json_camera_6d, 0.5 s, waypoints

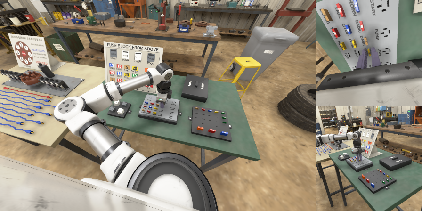R 26 -3 635, 0 64 77, 24 -75 62, 14. Base. Camera 541, 0 -64 -77
{"arm": {"position": [0.026, -0.003, 0.635], "rotation": [-0.971, -0.184, 0.153, 0.239, -0.748, 0.619], "gripper": 0.014}, "base": [0.000, 0.000, 0.000]}

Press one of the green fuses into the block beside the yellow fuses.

{"arm": {"position": [0.028, -0.012, 0.625], "rotation": [-0.971, -0.185, 0.153, 0.240, -0.748, 0.618], "gripper": 0.020}, "base": [0.000, 0.000, 0.000]}
